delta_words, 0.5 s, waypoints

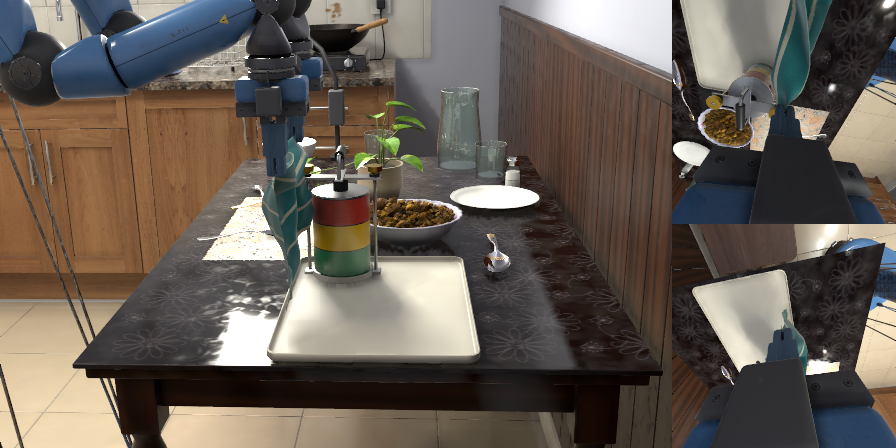R -90 260 1125, 0 100 0, -100 0 7, 2. L -75 260 1354, 1 100 0, -100 1 8, 2. Base. Camera 525, -1 29 96, 100 3 0

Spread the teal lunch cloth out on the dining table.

R left 2 down 3 away 1 close 2 L left 6 down 6 tipaway 0 close 2 B500500500
